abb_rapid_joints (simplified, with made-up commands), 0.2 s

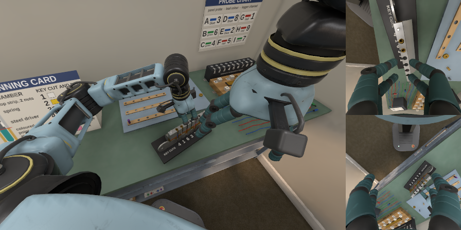R joints 128 29 -81 115 132 -98 2, 282 -44 365, 0 0 -100, 0 100 0, 112, tips 19 -66 131, 19 66 131, -19 66 131, -19 -66 131. L joints 70 39 -63 116 -105 97 115, 441 86 177, 16 -16 -97, 72 70 0, 22, tips 18 19 131, 19 -19 131, -19 -19 131, -19 18 131. Torso joints 728. Base. Head 20 50. Camera 125 27 573, 60 22 -77, 34 -94 0
T_ROB_R: MoveAbsJ [127.6,28.6,-81.4,115.1,131.6,-98.2,2.2], v10, fine, tool0;
T_ROB_R: g_MoveTo 111.7;
T_ROB_R: Set_thumb [18.6,-65.8,131.2];
T_ROB_R: Set_index [18.6,65.7,131.2];
T_ROB_R: Set_middle [-18.6,65.7,131.2];
T_ROB_R: Set_ring [-18.6,-65.7,131.2];
T_ROB_L: MoveAbsJ [69.9,38.8,-63.4,116.4,-104.6,97.1,115.2], v10, fine, tool0;
T_ROB_L: g_MoveTo 22.0;
T_ROB_L: Set_thumb [18.3,18.9,131.0];
T_ROB_L: Set_index [18.6,-19.2,131.4];
T_ROB_L: Set_middle [-18.6,-18.7,131.0];
T_ROB_L: Set_ring [-18.6,18.5,131.0];
Set_torso [727.8];
Set_base [0.0,0.0,0.0];
Set_head [20.2,50.4];

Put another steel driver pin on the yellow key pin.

T_ROB_R: MoveAbsJ [127.6,28.8,-81.4,115.2,131.6,-98.2,2.1], v20, fine, tool0;
T_ROB_L: MoveAbsJ [69.9,38.7,-63.5,116.3,-104.6,97.1,115.3], v30, fine, tool0;
T_ROB_L: g_MoveTo 22.4;
T_ROB_L: Set_thumb [18.3,19.2,131.1];
T_ROB_L: Set_index [18.6,-19.9,131.4];
T_ROB_L: Set_middle [-18.6,-18.3,130.7];
T_ROB_L: Set_ring [-18.6,18.0,130.8];
Set_base [0.0,-0.5,-0.6];
